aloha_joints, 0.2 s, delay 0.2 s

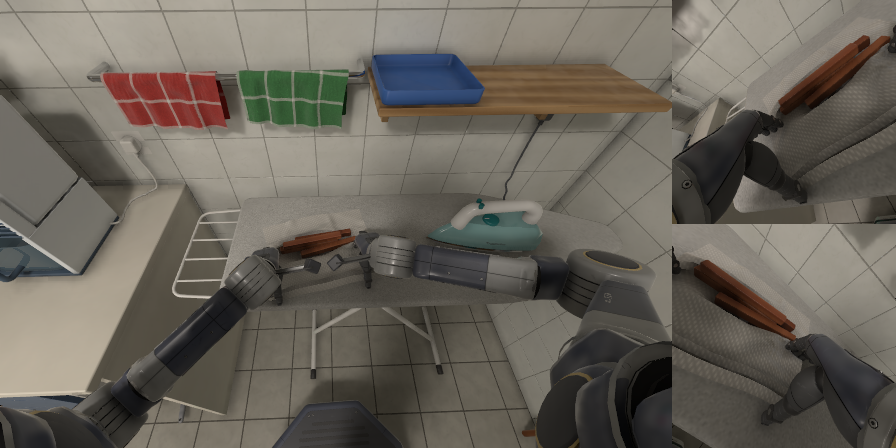R joints 43 64 -107 106 -156 68 -107, 470 -100 891, 0 0 -100, 100 9 0, 96, tips 15 -10 124, 21 110 123, 4 115 122, -12 101 122, -28 100 104. L joints 53 30 -94 111 -2 -87 58, 442 121 893, 1 0 -100, -98 -18 -1, 96, tips 15 12 123, 21 -106 124, 4 -106 125, -13 -107 121, -28 -104 102. Torso joints 637. Base. Camera 110 -5 1494, 64 -4 -77, -7 -100 0
[0.930, 0.518, -1.642, 1.944, -0.029, -1.512, 1.004, 1.00, 0.015, 0.012, 0.123, 0.021, -0.106, 0.124, 0.004, -0.106, 0.125, -0.013, -0.107, 0.121, -0.028, -0.104, 0.102, 0.752, 1.113, -1.875, 1.846, -2.721, 1.185, -1.865, 1.00, 0.015, -0.010, 0.124, 0.021, 0.110, 0.123, 0.004, 0.115, 0.122, -0.012, 0.101, 0.122, -0.028, 0.100, 0.104, 0.637, 0.000, 0.000, 0.000]

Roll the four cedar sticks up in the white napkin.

[0.928, 0.519, -1.637, 1.939, -0.019, -1.512, 1.001, 1.00, 0.015, 0.013, 0.123, 0.021, -0.106, 0.124, 0.004, -0.105, 0.126, -0.013, -0.107, 0.121, -0.028, -0.104, 0.102, 0.763, 1.111, -1.887, 1.864, -2.730, 1.192, -1.856, 0.93, 0.015, -0.001, 0.125, 0.021, 0.100, 0.125, 0.004, 0.104, 0.125, -0.012, 0.098, 0.122, -0.028, 0.098, 0.105, 0.637, 0.000, 0.000, 0.000]
